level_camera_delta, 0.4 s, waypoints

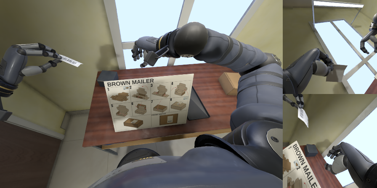R -9 256 357, -25 93 28, -61 -38 69, 24, tips 15 27 124, 21 66 125, 4 67 126, -13 67 122, -28 69 109. L -294 204 298, 51 41 76, -23 91 -34, 0, tips 16 -42 123, 21 -53 125, 4 -55 124, -12 -53 121, -28 -52 109. Base. Head -16 54. Camera 1406, 0 81 59, 100 0 0

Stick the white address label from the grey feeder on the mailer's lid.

R500500501500500500501t500500500i500500500m500500500r500500500l500500500 L500501501500500500500t502493498i499505498m500502499r500500500 B500500500
